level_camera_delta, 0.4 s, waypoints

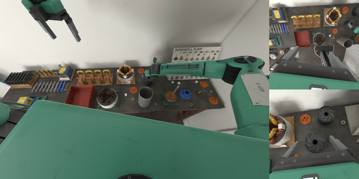R 134 627 516, -4 86 51, 99 -1 10, 110. L -306 225 399, 0 100 0, 98 0 -18, 110. Base. Camera 751, 0 86 50, 100 0 0

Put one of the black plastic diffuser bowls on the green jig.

R502541500 L500500500500500500500 B500500500
